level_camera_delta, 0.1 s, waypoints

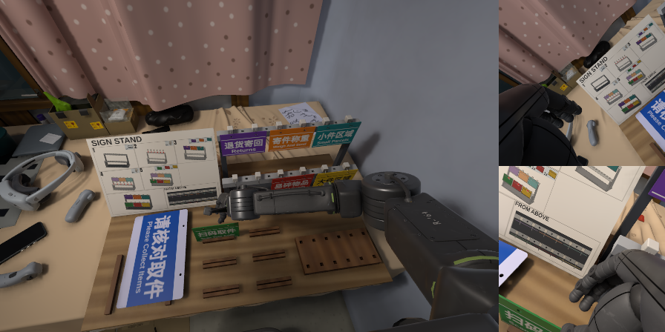R -89 635 331, -32 93 -18, -13 15 98, 20, tips 12 23 104, 20 56 105, 5 56 105, -9 34 56, -18 33 50. L -410 240 81, 0 100 0, 14 0 -99, 81, tips 13 10 103, 18 -89 104, 3 -90 105, -11 -90 102, -24 -88 86. Base. Head -8 50. Camera 821, 0 77 64, 100 0 0

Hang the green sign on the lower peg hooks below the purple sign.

R482525493501500500501t500500500i500500500m500501500r500500500l500500500 L501500500500500500500 B501501500 E502500
